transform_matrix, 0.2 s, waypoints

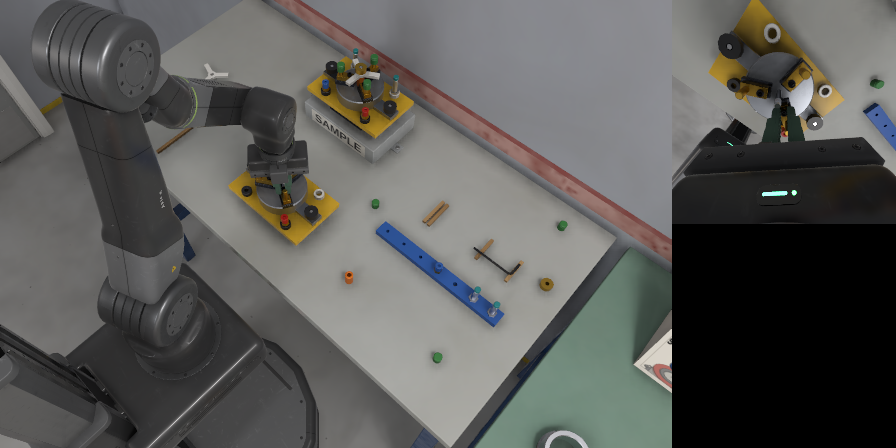R 403 60 112, 0 0 -100, 75 -66 0, 9. Base. Camera 34 -464 1068, 35 35 -87, 69 -72 -1
matrix: 0.658 0.753 -0.002 0.403 0.753 -0.658 0.005 0.060 0.002 -0.005 -1.000 0.112; gripper: 0.009
base: 0.000 0.000 0.000

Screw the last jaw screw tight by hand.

matrix: 0.656 0.754 -0.003 0.403 0.754 -0.656 0.006 0.060 0.003 -0.006 -1.000 0.112; gripper: 0.024
